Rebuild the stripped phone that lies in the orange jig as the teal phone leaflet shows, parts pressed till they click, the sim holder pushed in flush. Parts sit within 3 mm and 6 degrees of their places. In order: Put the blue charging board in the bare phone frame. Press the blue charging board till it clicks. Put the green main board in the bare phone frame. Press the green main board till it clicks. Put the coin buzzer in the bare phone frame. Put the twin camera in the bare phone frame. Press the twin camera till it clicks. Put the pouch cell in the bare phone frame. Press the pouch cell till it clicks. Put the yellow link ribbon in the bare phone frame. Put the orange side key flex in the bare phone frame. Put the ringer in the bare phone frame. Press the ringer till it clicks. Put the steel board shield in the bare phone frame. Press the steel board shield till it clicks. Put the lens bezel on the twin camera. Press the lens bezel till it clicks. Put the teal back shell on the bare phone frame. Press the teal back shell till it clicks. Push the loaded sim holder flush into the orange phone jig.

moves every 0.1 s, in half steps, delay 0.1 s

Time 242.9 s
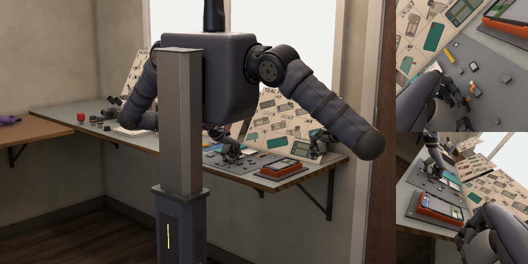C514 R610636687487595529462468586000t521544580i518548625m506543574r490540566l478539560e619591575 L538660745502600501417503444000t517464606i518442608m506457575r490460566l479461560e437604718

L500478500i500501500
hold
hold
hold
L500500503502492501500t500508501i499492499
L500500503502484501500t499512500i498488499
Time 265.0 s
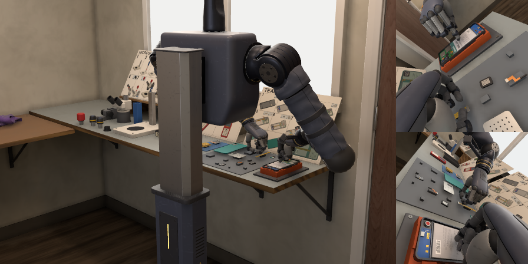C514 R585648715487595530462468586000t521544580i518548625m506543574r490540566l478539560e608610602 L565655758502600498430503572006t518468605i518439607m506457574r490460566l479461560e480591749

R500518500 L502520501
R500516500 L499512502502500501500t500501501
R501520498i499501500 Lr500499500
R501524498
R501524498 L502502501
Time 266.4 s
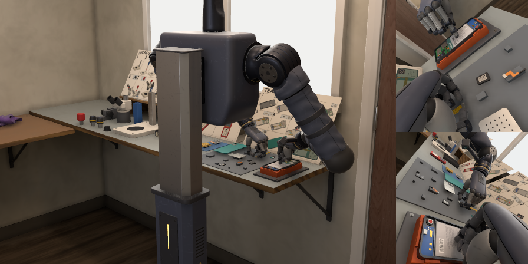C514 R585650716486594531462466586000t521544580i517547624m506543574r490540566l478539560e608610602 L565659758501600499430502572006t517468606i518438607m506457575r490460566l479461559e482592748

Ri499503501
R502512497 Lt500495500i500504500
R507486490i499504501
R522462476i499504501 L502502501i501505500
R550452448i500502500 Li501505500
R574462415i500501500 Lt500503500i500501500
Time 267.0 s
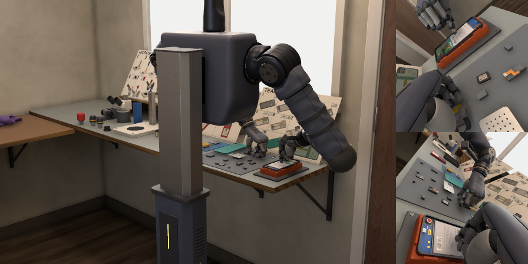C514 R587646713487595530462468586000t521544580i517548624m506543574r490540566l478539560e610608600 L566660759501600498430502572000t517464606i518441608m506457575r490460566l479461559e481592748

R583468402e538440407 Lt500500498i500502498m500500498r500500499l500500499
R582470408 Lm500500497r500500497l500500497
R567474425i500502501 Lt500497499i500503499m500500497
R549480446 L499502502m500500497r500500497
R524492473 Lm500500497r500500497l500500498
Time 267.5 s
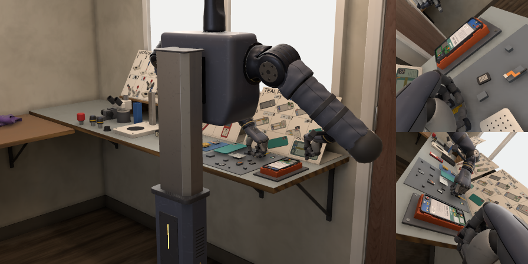C514 R607637691487595530462467586000t521544580i518546624m506543574r490540566l478539560e619593578 L566659758501600499430502572001t517465606i519443607m506457572r490460563l479460557e482592748

Lm500500497l500500498
Lt501496498m500500497r500499498
Li501503498m500500497l500499498
R500500500
Lr499499499
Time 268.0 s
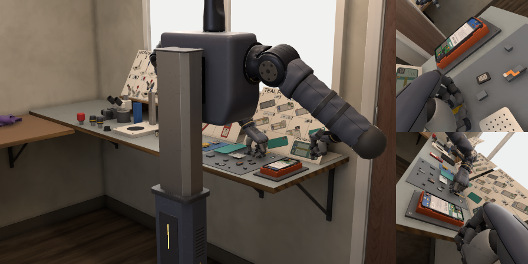C514 R610636687487595530462468586000t521544580i518548625m506543574r490540566l478539560e620590575 L566660758501600499430502572001t517465606i518443608m506456567r491459560l479460554e482592748

hold
hold
L498500499
hold
L498500499
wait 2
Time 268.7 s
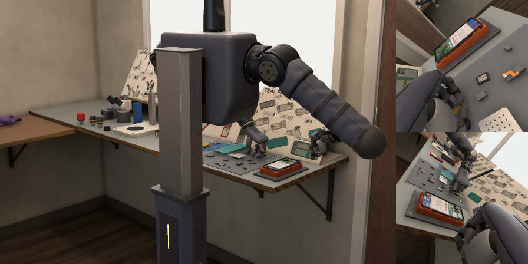C514 R610636687487595529462468586000t521544580i518548625m506543574r490540566l478539560e620590575 L565659758501600499430502572001t518465606i519443608m506456566r490458559l478459553e481593748

L501490496
L502482487
L508474459
L514470426
L517472401
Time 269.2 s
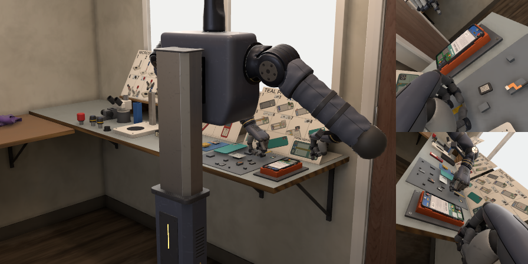C514 R610636687487595529462468586000t521544580i518548625m506543574r490540566l478539560e620590575 L567655752501600499430502572001t518465606i519443608m506456566r490458559l478459553e479592748

L521478389e489508495
L522482385498498499500
L522486385
L522494385
L520502394
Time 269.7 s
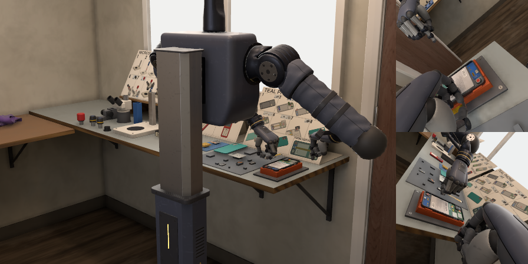C514 R610636687487595529462468586000t521544580i518548625m506543574r490540566l478539560e620591575 L572650722502600498430502571001t518465606i519443608m506456566r490458559l478459553e478595745

L515510422
L510512453
L504508478
hold
hold
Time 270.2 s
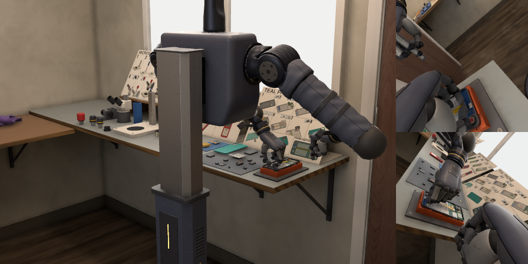C514 R610636687487595530462468586000t521544580i518548625m506543574r490540566l478539560e620590575 L575652707502600498430502571001t518465606i519443608m506456566r490458559l478459553e482600741

hold
L499500502501498496500
L498500503503498492500
L496504502503498492500
L499508502
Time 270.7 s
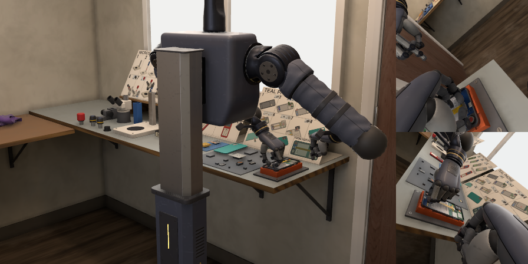C514 R610636687487595530462468586000t521544580i518548625m506543574r490540566l478539560e620590575 L575652707505600500429504570001t518465606i519443608m506456566r490458559l478459553e480601741

hold
L500502500
hold
hold
Lt500497499i500503499
Lt500499500i500501500
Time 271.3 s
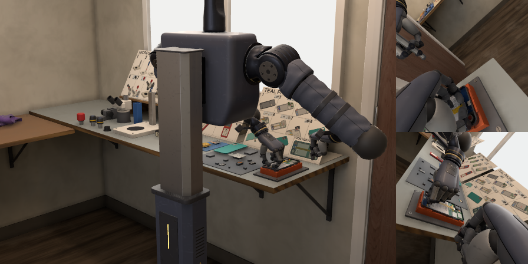C514 R610636687487595529462468586000t521544580i518548625m506543574r490540566l478539560e620590575 L575653707506600500429505570001t518465606i519443608m506456566r490458559l478459553e479601740

Lt500501500i500499500
Lt500502500i500498500
Lt500504501i500496500
Lt500502500i499496500m500500503r500500502l500500502
Lm500500505l500501504
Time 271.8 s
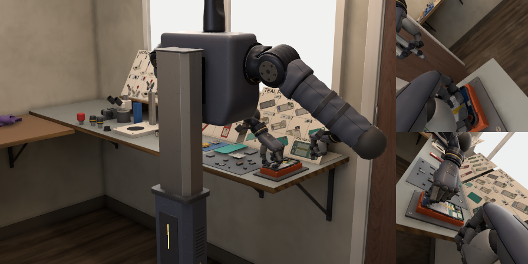C514 R610636687487595530462468586000t521544580i518548625m506543574r490540566l478539560e620590575 L575653707506600500429505570003t517467606i519442608m506456566r490458559l478459553e479601740

Lm500500506
Li500499500m500500505r500500502l501501503
L500496500m500500502r500500502l501501502
L500490500m500500502r500500502l500500502
L500476500r500500502
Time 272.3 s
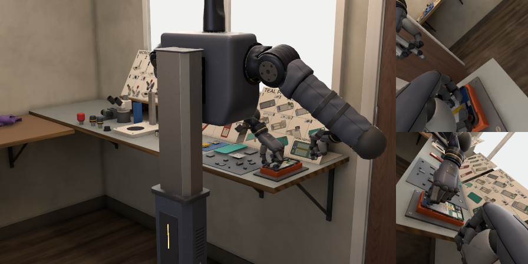C514 R610636687487595529462468586000t521544580i518548625m506543574r490540566l478539560e620590575 L575653707506600500429505570006t517468606i518438608m507457573r490458563l479461558e479601740

L497468500l500500501
L497476500
L500492500r500501501
hold
Lr500501501
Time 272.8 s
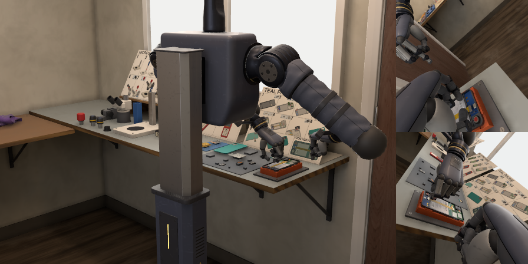C514 R610636687487595530462468586000t521544580i518548625m506543574r490540566l478539560e620590575 L575648707506600500429505570006t517468606i518438608m507457574r490459565l478461560e479599742

R498500503 L498498503t500499500i500501500
R479500522 L482494524t501495498i501505498m500500499l501500499
R458500544 L464490550499502502500t500498500i500503500m500499500l501500500
R437508566 L444498578498502503500t501494497i501506497m500500499r500500499l501500499
R426518582 L431510598t500501501i500500501m500500501r500500501l500500501
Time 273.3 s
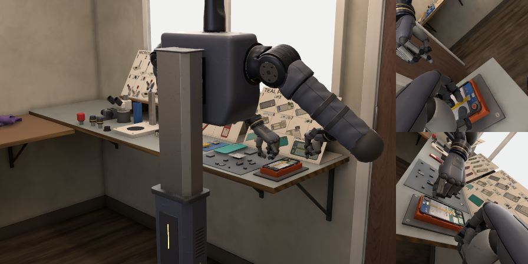C514 R605637693487595530462468586000t521544580i518548625m506543574r490540566l478539560e620594579 L570646714506600499430504571002t518465606i518441607m507456574r490460566l479461559e475597744

R421528588 L426520605499500504500t500497498i501504498m500500499r500500499l500500499
R424534583 L428526599499502504500t499503502i499498502m500500501r500500501l500500501
R439538564 L442532579498502503500i499498501
R458536544 L458532558
R479522522 L478520531500500503500
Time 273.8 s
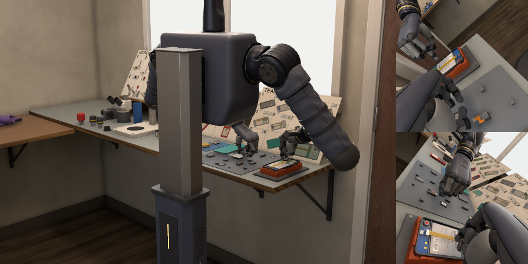C514 R586645714487595529461468587000t521544580i518548625m506543574r490540566l478539560e611608600 L552653739503600498430504571002t517465606i518441608m507457574r490460566l479461560e461590747

R494508505
L501500498
hold
hold
hold
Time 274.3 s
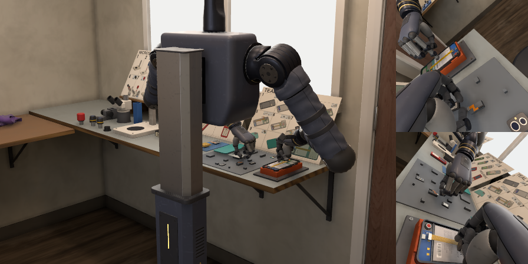C514 R584647715487595529462468586000t521544580i518548625m506543574r490540566l478539560e609610603 L550655741502600498430503571002t517466606i518441608m507457575r490460566l479461560e459590747

R500508500 L500514500
R500514500 L500524500
R500514500 L500522500
R500512500 L500514500
L500508500
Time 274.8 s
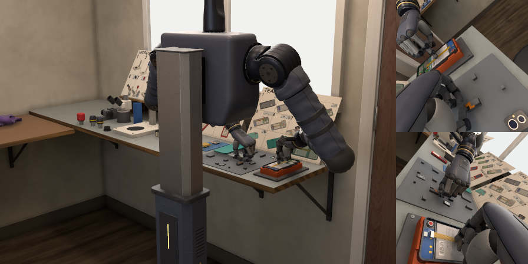C514 R584650716487595530462468586000t521544580i518548625m506543574r490540566l478539560e608610603 L550659742502600498430503571002t517466606i518441608m507457575r490460566l479461560e460591746

hold
Ri499500500
hold
R502502497 Lt500495500i500504500
R511482488 L500500500i501505500
R524462473 Li501505500
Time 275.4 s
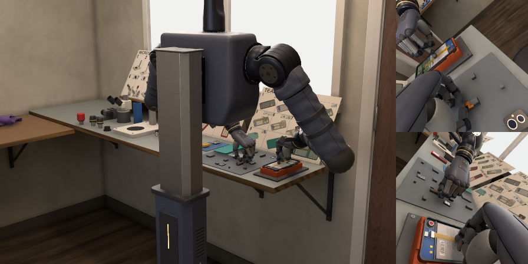C514 R584650715487595530462467586000t521544580i517548625m506543574r490540566l478539560e608610602 L550659742502600498430503571001t517465607i518441608m507457575r490460566l479461560e460592746

R552458446 Lt500498500i501505500
R573466420 Lt500502499i500501499l500500499
R583468410 L501502498t500500498i500503498m500500497r500500498l500500498
R580470410 Lr500500497l501500497
R569476426 Lt501496498i501503499m500500497
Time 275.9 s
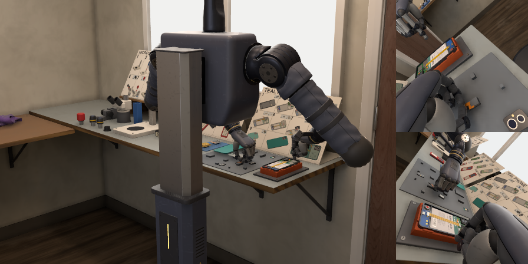C514 R599640700487595530462468586000t521544580i517548625m506543574r490540566l478539560e618599587 L550659741502600498430503571000t517463606i519446608m507457574r490460566l478461559e461592746

R551482443 Lm500500497r500500497l501499497
R530490470 Lm500500497r500500497
Lt500497499i500503499m500500497l500500498
Lm500500497r500499498l500499498
Lr500499498
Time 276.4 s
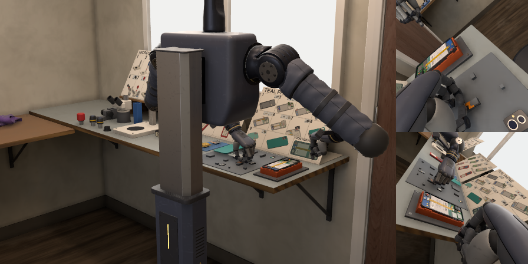C514 R610636687487595530462467586000t521544580i517548625m506543574r490540566l478539560e621589575 L550660741502600498430503571000t518463606i519446608m507456569r490460561l479460555e461592746

R500500500
hold
L500500500
L503492500
L514480495
L543470485
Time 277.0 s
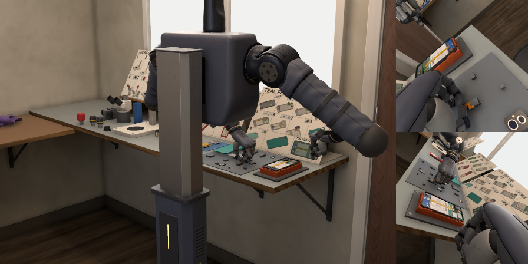C514 R610636687487595530462468586000t521544580i517548625m506543574r490540566l478539560e621589575 L550659741502600498430503571000t517463606i519446608m507456567r490459560l479459554e461592746

L574466473e563502509
L599468466
L611476462
L613486461500502500500
L606492463
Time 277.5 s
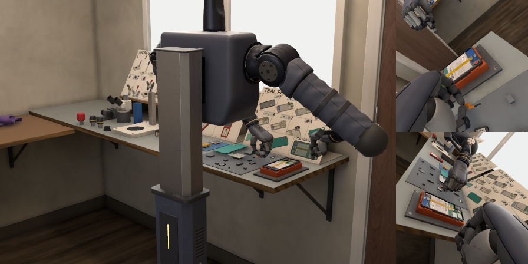C514 R610636687487595529462468586000t521544580i517548625m506543574r490540566l478539560e621589575 L571652734502600498430503571000t517463606i519446608m507456567r490459560l479459554e478593747

L578502470
L547510483
L522508494
hold
hold
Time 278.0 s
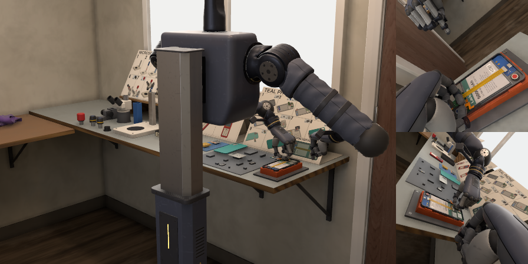C514 R610636687487595530462468586000t521544580i517548625m506543574r490540566l478539560e621589575 L589652728501600498431503572000t517463606i519446608m507456567r490459560l479459554e496595743

hold
L500502500498494499500
L500502500497488498500
L499502502497488498500
L499502502498492499500
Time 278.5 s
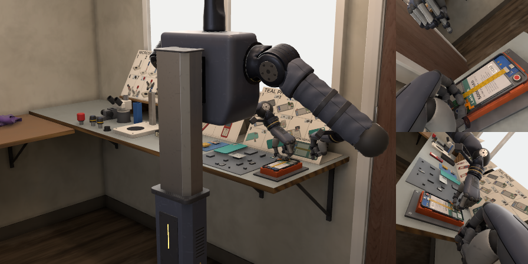C514 R610636687487595530462468586000t521544580i517548625m506543574r490540566l478539560e621589575 L589652728503600497428504569000t517463606i519446608m507456567r490459560l479459554e495596743

L498506499498494499500
L500506500
L500504500
hold
hold
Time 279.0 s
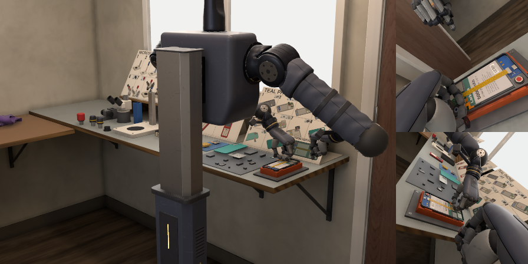C514 R610636687487595530462468586000t521544580i517548625m506543574r490540566l478539560e621589575 L589653728504600496425506565000t517463606i519446608m507456567r490459560l479459554e493597742

Lt500499500i500502499
Lt501500500i500501500
Lt500502500i500498500
Lt500503500i500497500
Lt500505500i500495500
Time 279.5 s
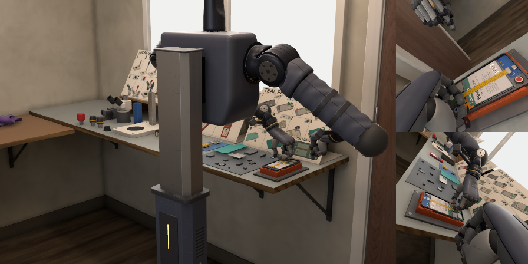C514 R610636687487595530462468586000t521544580i517548625m506543574r490540566l478539560e621589575 L589653728504600496425506565000t517464606i519446608m507456567r490459560l479459554e493597742

Lt500505501i499496500
Lt500505501
Li500499500
L500500500t500503501
L499496502
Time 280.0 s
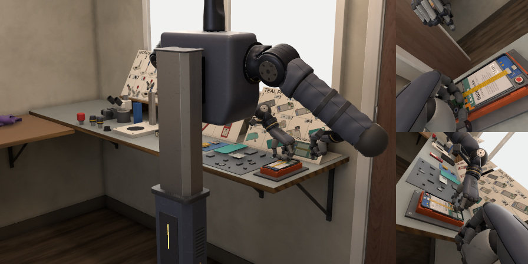C514 R610636687487595530462468586000t521544580i517548625m506543574r490540566l478539560e621589575 L589653728504600496425506565005t517469606i518441608m507456567r490459560l479459554e493597742

L499488502
L500480500t500499500i499498500m500500502r500500501l500500501
L501482498t500497500m500500504r500500502l500502503
L500492500m500500505l500501504
Lm500500505r500500502l500501504
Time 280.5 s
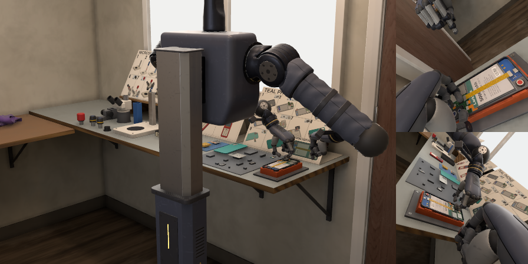C514 R610636687487595529462468586000t521544580i517548625m506543574r490540566l478539560e621589575 L589650728504600496425506565006t517469607i518439608m507457569r490459561l478460555e493596743

Li500500499m500500502r500500502l500500502
Lm499500502r500500502l500500502
L492498504500490500500t500508500i499492500r500500502l501500501
L477494511500472500500i499492500r500500502
R490498517 L459494519502450501500i499493500
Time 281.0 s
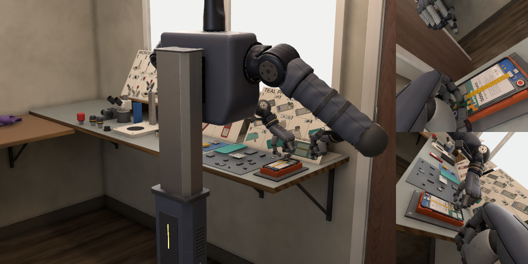C514 R610636687487595529462468586000t521544580i517548625m506543574r490540566l478539560e621589575 L589650728504600496424506565005t517468607i518439608m506457573r490459563l478461559e492596743

R473498547 L443498528502430501500r500501501
R457502580 L434506533502418501500r500501501
R445512606 L432512535499414502500
R440522620 L434516533499414502500
R439530621 L434520533500414503500
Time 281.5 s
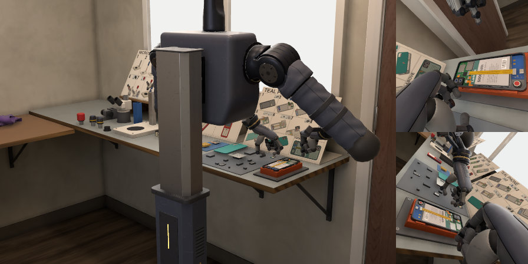C514 R602637703486595529461468586000t521544580i517548625m506543574r490540566l478539560e620598590 L574650736504600499400504505017t517475607i517430608m506457574r490460566l479461559e469599741

R446536604 L440524531500422503500
R456542581 L454528523500438503500
R472536552503500500500 L471524513500460503500
R489518522 L488512506502480501500
hold
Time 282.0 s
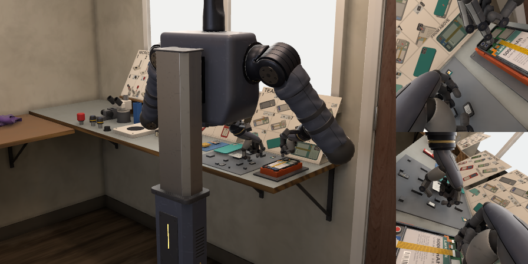C514 R589647728486595529461468586000t521544580i517548625m506543574r490540566l478539560e611607615 L560656743503600501416503447017t517475607i517430608m506457574r490460566l479461559e457607728

hold
hold
hold
R500508500 L499516502
R500516500 L500528503
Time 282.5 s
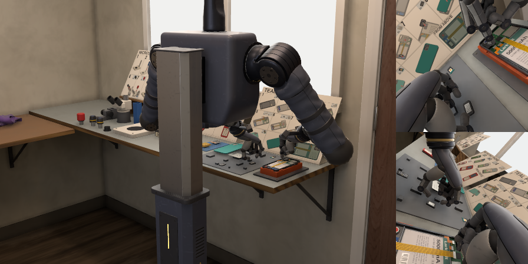C514 R589647728486594530461467586000t521544580i517548625m506543574r490540566l478539560e611608615 L560656743503600501417503444017t517475607i517430608m506457574r490460566l479461559e457608727

R500516500 L500526500
R500512500 L500514500500502500500
L500506500
hold
hold
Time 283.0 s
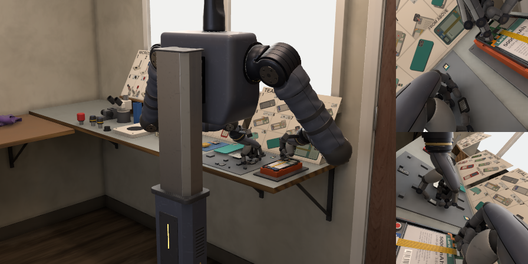C514 R589650728486594530461467586000t521544580i517548625m506543574r490540566l478539560e610608615 L560661744502600501417503445017t517475607i517430608m506457574r490460566l479461559e457609726

R505484489 Lt500495500i500505500
R514464473
R528460444 Li500505500
R542470415e528480417 Lt500500499i500501500
R551476399e528470404 Li501503499r500500499
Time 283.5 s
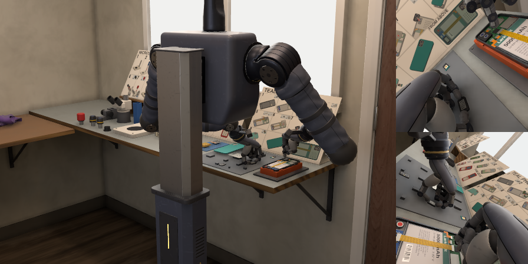C514 R592644722487594530461467586000t521544580i517548625m506543574r490540566l478539560e613606609 L560661744502600501417503445012t517472607i517434608m506457574r490460566l479461559e457609726

R554478398 Lt500499498i501504498m501500497r500500497l500500497
R552476402 Lt500498499
R549478405 Lt500497499m500500497r500500497
R542482419 Li500504499m500500497r500500497l500500498
R532486439 Lm500500497l500499498
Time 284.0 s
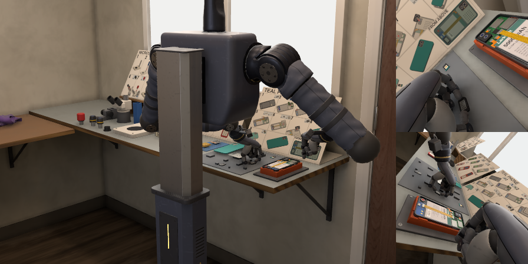C514 R606638695487594530461467586000t521544580i517548625m506543574r490540566l478539560e620595582 L560661744502600501417503445012t517472606i518435608m507457571r490460563l479461557e457609726

R516492467 Lm500500497r500499498
R504498491497500500500
hold
Lm500499499r499499499l500500499
L500500500
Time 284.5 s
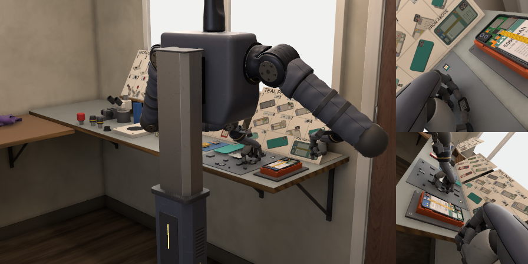C514 R610636687487595530461467586000t521544580i517548625m506543574r490540566l478539560e621589575 L560661744502600501417503445012t517472606i517435608m506457567r491459560l478460555e457609726

L502490494502504501500
L506478485500514500500
L518466461500538500500
L529460437500562500500
L538464421500578500500
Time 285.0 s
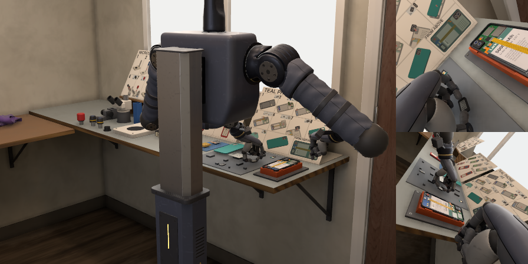C514 R610636687487595529461468586000t521544580i517548625m506543574r490540566l478539560e621589575 L562657739502600501410503457012t517472606i517435608m506456566r490459559l478460554e458607729

L538472417499584502500
L538478414497586500500
L539482412498586499500
L540492415498584499500
L537500418497580500500
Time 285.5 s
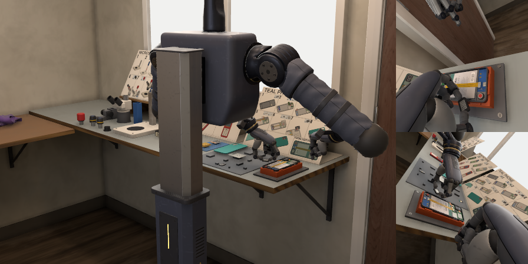C514 R610636687487595529462468586000t521544580i517548625m506543574r490540566l478539560e621589575 L572650717502600500405502530012t517472606i517435608m506456566r490459559l478460554e470599741

L529508437497564500500
L521512458498542499500
R500500500 L510510480500520500500
hold
hold
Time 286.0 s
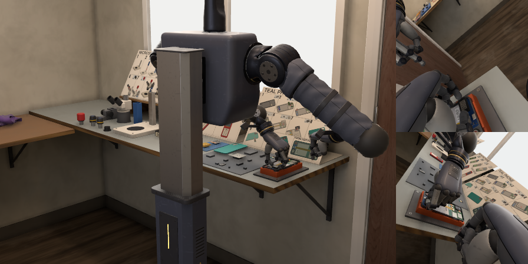C514 R610636687486595529462468586000t521544580i517548625m506543574r490540566l478539560e621589575 L578652703502600499430502572012t517472606i517435608m506456566r490459559l478460554e486598742

hold
L500502500493498502500
L499504502488498506500
L499506502491500506500
L497506500
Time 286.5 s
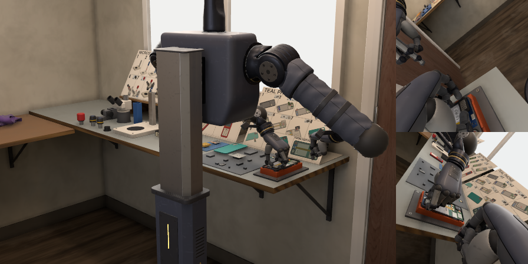C514 R610636687487595529462468586000t521544580i517548625m506543574r490540566l478539560e621589575 L578652703500600494430504571012t517472606i517435608m506456566r490459559l478460554e487598742

L498506499499500502500
hold
L500500500
hold
Lt500498499i500503498
